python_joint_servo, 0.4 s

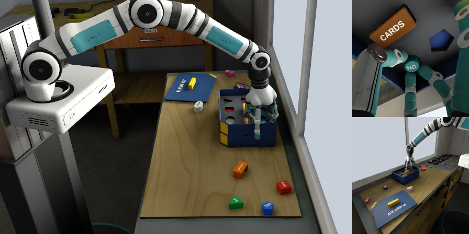R joints -31 63 63 -1 48 13, 671 361 897, 9 4 -100, 94 31 10, 26, tips 0 -21 146, 89 -29 145, 12 17 145, -12 17 147, -89 -29 145. Torso joints 761. Base. Camera 927 -915 1708, -37 78 -52, 92 38 -8
arm.servo_j([-0.537, 1.096, 1.102, -0.016, 0.842, 0.224])
arm.gripper.move(0.026)
arm.move_thumb(0.000, -0.021, 0.146)
arm.move_index(0.089, -0.029, 0.145)
arm.move_middle(0.012, 0.017, 0.145)
arm.move_ring(-0.012, 0.017, 0.147)
arm.move_little(-0.089, -0.029, 0.145)
torso.move(0.761)
base.move(0.000, 0.000, 0.000)

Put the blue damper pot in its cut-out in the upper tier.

arm.servo_j([-0.532, 1.041, 1.125, -0.015, 0.874, 0.219])
arm.gripper.move(0.041)
arm.move_thumb(0.000, -0.028, 0.146)
arm.move_index(0.101, -0.033, 0.138)
arm.move_middle(0.019, 0.026, 0.147)
arm.move_ring(-0.018, 0.024, 0.147)
arm.move_little(-0.103, -0.034, 0.136)
